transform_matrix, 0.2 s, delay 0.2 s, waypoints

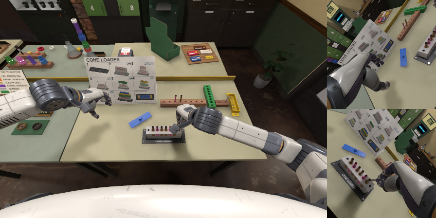R 435 -80 156, 5 2 -100, 93 35 5, 0, tips 15 43 124, 24 48 125, 6 51 125, -10 42 60, -22 40 54. L 464 267 216, 0 0 -100, -91 41 0, 59, tips 15 -9 124, 24 -84 126, 6 -84 125, -10 -40 66, -22 -39 60. Base. Head 0 55. Camera 122 0 707, 57 0 -82, 0 -100 0
right matrix: -0.353 0.934 0.049 0.435 0.936 0.353 0.019 -0.080 0.001 0.053 -0.999 0.156; gripper: 0.000; thumb: 0.015 0.043 0.124; index: 0.024 0.048 0.125; middle: 0.006 0.051 0.125; ring: -0.010 0.042 0.060; little: -0.022 0.040 0.054
left matrix: -0.412 -0.911 -0.001 0.464 -0.911 0.412 0.004 0.267 -0.003 0.003 -1.000 0.216; gripper: 0.059; thumb: 0.015 -0.009 0.124; index: 0.024 -0.084 0.126; middle: 0.006 -0.084 0.125; ring: -0.010 -0.040 0.066; little: -0.022 -0.039 0.060
base: 0.000 0.000 0.000
head: 0.002 0.961

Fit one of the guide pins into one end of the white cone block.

right matrix: -0.354 0.935 0.023 0.434 0.934 0.355 -0.032 -0.081 -0.038 0.010 -0.999 0.151; thumb: 0.016 0.046 0.123; index: 0.023 0.046 0.125; middle: 0.006 0.049 0.124; little: -0.021 0.040 0.055
left matrix: -0.403 -0.915 -0.004 0.464 -0.915 0.403 -0.004 0.267 0.005 0.002 -1.000 0.215; gripper: 0.060; middle: 0.006 -0.085 0.125; little: -0.021 -0.038 0.059
head: 0.001 0.960
